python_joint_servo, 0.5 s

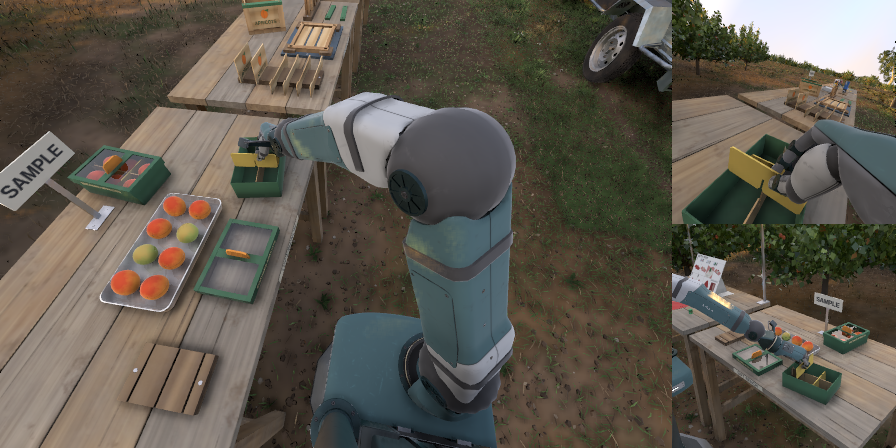R joints -45 23 102 3 38, 500 486 108, -2 51 -86, 96 26 14, 0, tips 15 39 124, 21 52 124, 4 50 125. Torso joints 476. Base. Camera 8 185 594, 53 9 -84, 17 -98 0
arm.servo_j([-0.786, 0.403, 1.776, 0.044, 0.663])
arm.gripper.move(0.000)
arm.move_thumb(0.015, 0.039, 0.124)
arm.move_index(0.021, 0.052, 0.124)
arm.move_middle(0.004, 0.050, 0.125)
torso.move(0.476)
base.move(0.000, 0.000, 0.000)

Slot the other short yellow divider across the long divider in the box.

arm.servo_j([-0.782, 0.409, 1.789, 0.024, 0.661])
arm.move_thumb(0.015, 0.049, 0.121)
arm.move_index(0.020, 0.047, 0.122)
arm.move_middle(0.004, 0.046, 0.123)
